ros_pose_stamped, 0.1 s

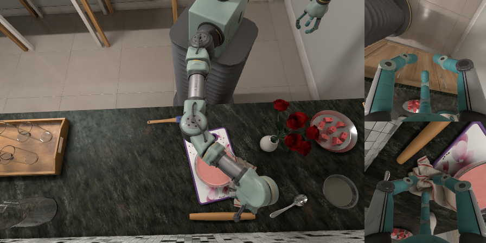R 468 -652 1041, 7 -4 -100, -79 61 -8, 35, tips 0 -25 146, 22 13 147, -22 13 147. L 400 247 1076, 0 0 -100, 20 98 0, 35, tips 0 26 147, 22 -13 146, -22 -13 146. Base. Camera 289 -759 1899, -21 29 -93, 87 49 -4
right_pose: {position: {x: 0.4679, y: -0.6516, z: 1.0411}, orientation: {x: -0.440, y: 0.897, z: -0.032, w: 0.023}}
right_gripper: {position: 0.0347}
right_thumb: {thumb_x: 0.0000, thumb_y: -0.0251, thumb_z: 0.1465}
right_index: {index_x: 0.0222, index_y: 0.0129, index_z: 0.1465}
right_middle: {middle_x: -0.0218, middle_y: 0.0126, middle_z: 0.1468}
left_pose: {position: {x: 0.3998, y: 0.2472, z: 1.0757}, orientation: {x: 0.099, y: 0.995, z: 0.001, w: 0.001}}
left_gripper: {position: 0.0354}
left_thumb: {thumb_x: 0.0000, thumb_y: 0.0258, thumb_z: 0.1468}
left_index: {index_x: 0.0222, index_y: -0.0128, index_z: 0.1465}
left_middle: {middle_x: -0.0220, middle_y: -0.0130, middle_z: 0.1465}
base: {forward: 0.0000, left: 0.0000, turn_left: 0.000}

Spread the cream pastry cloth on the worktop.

right_pose: {position: {x: 0.4732, y: -0.6578, z: 1.0172}, orientation: {x: -0.446, y: 0.895, z: -0.018, w: 0.005}}
right_gripper: {position: 0.0345}
right_index: {index_x: 0.0226, index_y: 0.0128, index_z: 0.1465}
right_middle: {middle_x: -0.0220, middle_y: 0.0125, middle_z: 0.1469}
left_pose: {position: {x: 0.3996, y: 0.2474, z: 1.0758}, orientation: {x: 0.099, y: 0.995, z: 0.001, w: 0.001}}
left_gripper: {position: 0.0356}
left_thumb: {thumb_x: 0.0000, thumb_y: 0.0260, thumb_z: 0.1462}
left_index: {index_x: 0.0222, index_y: -0.0124, index_z: 0.1467}
left_middle: {middle_x: -0.0223, middle_y: -0.0133, middle_z: 0.1466}
base: {forward: -0.0001, left: 0.0000, turn_left: 0.000}
